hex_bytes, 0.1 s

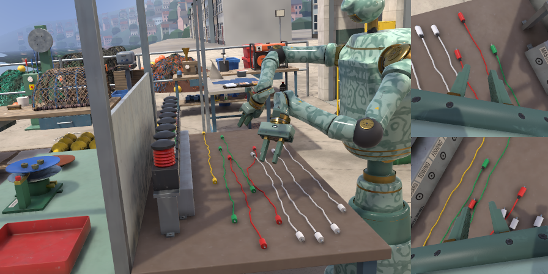R 146 418 1806, -43 79 44, 75 3 66, 34. L 178 414 1249, -37 79 -49, -83 -4 56, 34. Base. Camera 593, -2 25 97, 100 7 0

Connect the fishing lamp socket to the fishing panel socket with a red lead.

78E8038557797F48B5B0D84E76C8C387E7E3766B0F800800800
